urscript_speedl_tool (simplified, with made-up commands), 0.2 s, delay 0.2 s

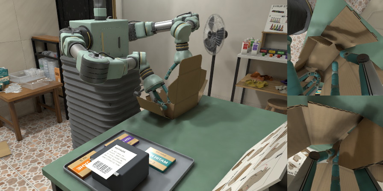R 99 405 874, 50 74 -45, 67 0 74, 0, tips 0 -8 146, 5 5 146, -4 4 146. L 207 343 1040, 14 98 -13, 92 -8 39, 87, tips 0 23 147, 94 -54 130, -20 -11 146. Base. Camera 454, 0 38 93, 100 -1 0

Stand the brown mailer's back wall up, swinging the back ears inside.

right: speedl(in_tool([0.000, 0.000, 0.000, 0.00, 0.00, 0.00]), a=5)
right: rq_move(217)
right: set_thumb([0.000, 0.000, 0.000])
right: set_index([0.000, 0.000, 0.000])
right: set_middle([0.000, 0.000, 0.000])
left: speedl(in_tool([0.021, -0.007, 0.092, 0.00, 0.00, 0.00]), a=5)
left: rq_move(95)
left: set_thumb([0.000, 0.000, 0.000])
left: set_index([0.000, 0.000, 0.000])
left: set_middle([0.000, 0.000, 0.000])
set_base([0.000, 0.000, 0.00])
